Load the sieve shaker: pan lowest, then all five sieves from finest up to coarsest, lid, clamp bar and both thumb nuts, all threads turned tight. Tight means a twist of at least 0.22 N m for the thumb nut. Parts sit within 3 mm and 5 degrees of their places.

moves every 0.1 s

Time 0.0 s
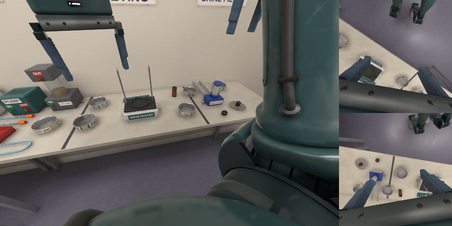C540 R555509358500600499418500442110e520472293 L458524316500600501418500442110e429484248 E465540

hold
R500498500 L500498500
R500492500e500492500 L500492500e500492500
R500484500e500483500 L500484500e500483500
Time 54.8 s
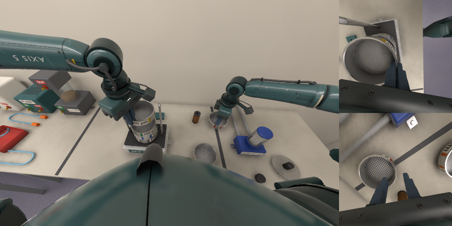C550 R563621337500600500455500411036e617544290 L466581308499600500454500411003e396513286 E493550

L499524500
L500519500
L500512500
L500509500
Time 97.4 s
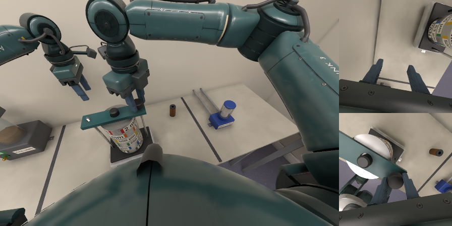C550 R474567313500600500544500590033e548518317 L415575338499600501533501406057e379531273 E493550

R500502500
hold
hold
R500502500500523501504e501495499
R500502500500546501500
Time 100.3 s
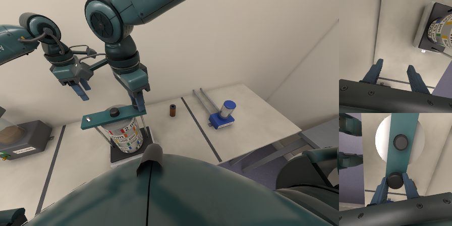C550 R474567313500600500436500577033e542484298 L415575338500600501533501406057e379531274 E493550

R501502500501556501500
R501502500501552500500
R501502500501532500500
R501502500501512500500
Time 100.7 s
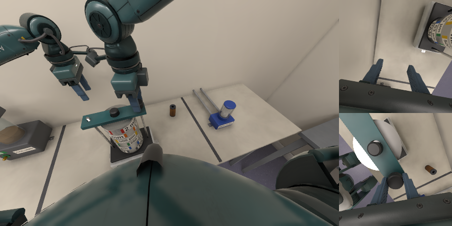C550 R474567313500600500500500600033e539480293 L415575338499600501533501406057e379531274 E493550

hold
hold
R501502500501500500510
hold
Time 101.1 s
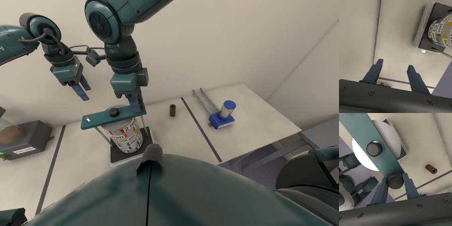C550 R474567313500600500501500600038e539480293 L415575338499600501533501406057e379531274 E493550

hold
hold
R499500500500496500500
R499500500500477500500e504505507
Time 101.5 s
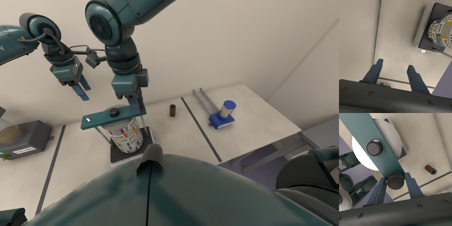C550 R474568313500600501494499600043e539480293 L415575338499600501533501406057e379531274 E493550

R500500501500456500500
R501500500500447499500e510514517
R500500500500446499500
R499500500499446499500e508515515
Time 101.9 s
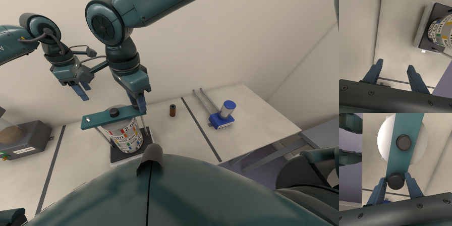C550 R474567313500600501424500565043e543486300 L415575338499600501533501406057e379531273 E493550

R500500501499446499500
R500500500500446499500
R500500500500446500500e506514511
R500500500500446500500
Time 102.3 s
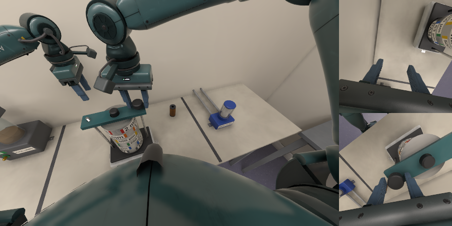C550 R474567313500600501401500488043e546493306 L415575338499600501533501406057e379531273 E493550

R500500500500446499500
R500500500500446499500e503514509
R500500500500445499500
R500500499500445499500e502513508
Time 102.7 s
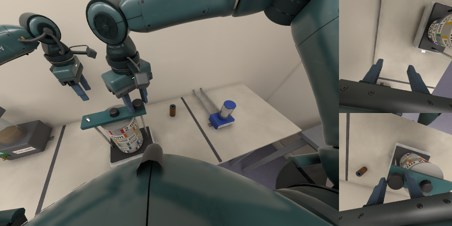C550 R474567313500600501442501418043e548499310 L415575338499600501533501406057e379531273 E493550

R500501500500446499500
R500500500500446499500e501512506
R500500500499446499500
R500500500500446499500e501512505
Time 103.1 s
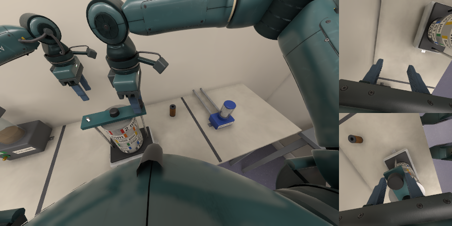C550 R474567313500600500521500402043e549506313 L415575338499600501533501406057e379531273 E493550

R500500500500446500500
R499500500500445500500e500511505
R500500500500445499500
R500500500500446499500
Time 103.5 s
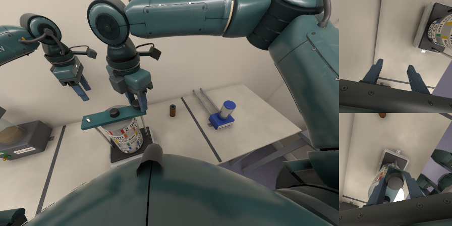C550 R474568313500600501587500450043e549511315 L415575338499600501533501406057e379531273 E493550

R500500500500446499500e499510503
R500500500500446499500
R499500500500445500500e499508502
R500500500500445500500
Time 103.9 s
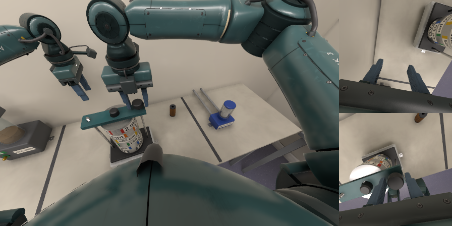C550 R474567313500600500595500530043e549515317 L415575338499600501533501406057e379531273 E493550

R500500500500446499500
R500500500500446499500e499507502
R500500500500450499500
R500500500500469500500
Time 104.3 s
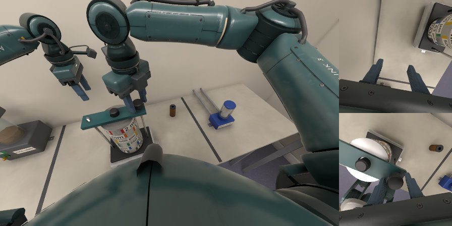C550 R474567313500600501548499587043e548519318 L415575338499600501533501406057e379531274 E493550

R500500500500489500500
R500500500
R500500500500500500493
hold
